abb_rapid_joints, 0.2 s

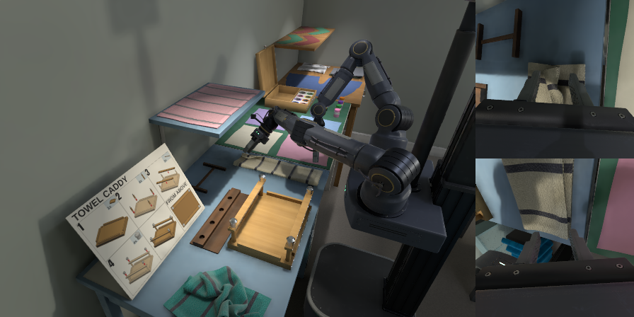R joints 35 42 31 123 -22 34 10, 331 -129 61, -18 49 -85, 1 -86 -50, 46. L joints -25 100 48 29 -111 84 52, 657 -96 48, 49 44 -75, 0 -86 -51, 45. Torso joints 498. Base. Camera 188 1044 794, 35 -76 -54, -91 -42 0
T_ROB_R: MoveAbsJ [34.6,41.6,31.3,122.6,-21.5,34.3,9.8], vmax, fine, tool0;
T_ROB_R: g_MoveTo 46.4;
T_ROB_L: MoveAbsJ [-24.7,99.8,48.3,28.6,-111.0,84.2,51.7], vmax, fine, tool0;
T_ROB_L: g_MoveTo 45.5;
Set_torso [497.7];
Set_base [0.0,0.0,0.0];

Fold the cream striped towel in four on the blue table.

T_ROB_R: MoveAbsJ [38.5,38.3,33.3,122.6,-20.9,37.5,6.8], vmax, fine, tool0;
T_ROB_L: MoveAbsJ [-24.7,99.8,48.3,28.7,-111.0,84.2,51.7], vmax, fine, tool0;
